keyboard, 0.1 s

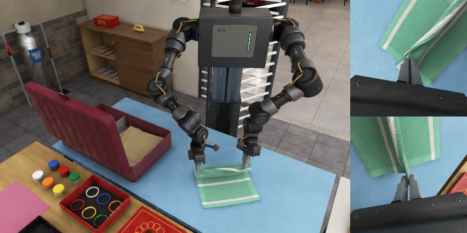R 81 997 941, 2 98 -19, 12 -19 -97, 6. L 310 991 968, -12 95 -28, -53 18 83, 3. Base. Camera 1104, -2 58 81, 100 3 0

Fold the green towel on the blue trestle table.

R> d1 f6 s7 L> d1 f6 s6
